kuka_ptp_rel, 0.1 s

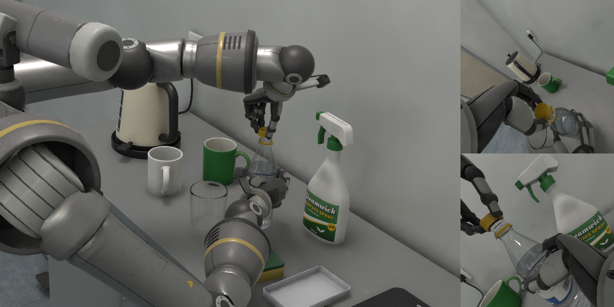R joints 77 27 -53 89 -5 -16 137, 820 12 117, 34 93 -11, 94 -34 1, 51, tips 13 7 106, 18 69 105, 4 70 105, -10 72 102, -23 73 92. L joints 135 -12 -97 31 70 -113 119, 811 6 225, 0 0 -100, -10 -99 0, 22, tips 11 -21 104, 19 -58 105, 4 -54 104, -8 -36 47, -19 -35 43. Torso joints 102. Camera -145 -1087 865, 56 70 -43, 80 -60 7

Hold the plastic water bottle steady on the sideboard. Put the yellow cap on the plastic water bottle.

R: PTP_REL {A1 0.02, A2 -0.02, A3 -0.01, A4 -0.06, A5 0.01, A6 0.02, A7 0.00}
R: GRIP(35.8)
L: PTP_REL {A1 -0.20, A2 0.23, A3 0.04, A4 0.48, A5 -0.05, A6 0.04, A7 0.33}
L: GRIP(7.3)
